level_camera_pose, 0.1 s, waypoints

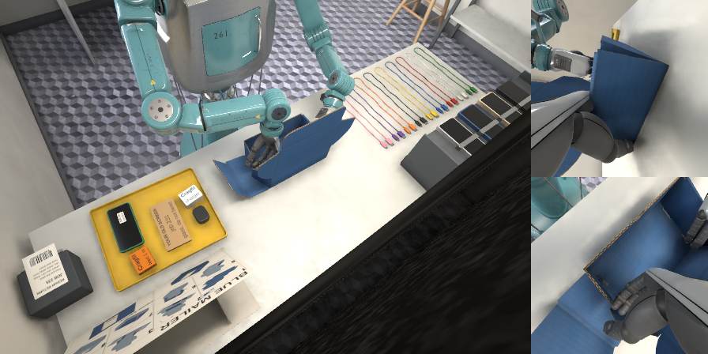R 11 827 517, -56 68 -48, 62 72 31, 21, tips 15 29 125, 21 64 125, 4 66 126. L 238 869 612, 21 79 -57, 80 19 56, 5, tips 15 -35 125, 21 -54 124, 5 -56 126. Base. Camera 890, 5 87 50, 100 -6 0
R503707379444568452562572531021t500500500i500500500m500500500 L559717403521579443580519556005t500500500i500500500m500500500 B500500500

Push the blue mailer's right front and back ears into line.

R503704379445568452562572530021i500501501m500499500 L560718403521578442581519555000t500484495i500506497m500506497 B500499500
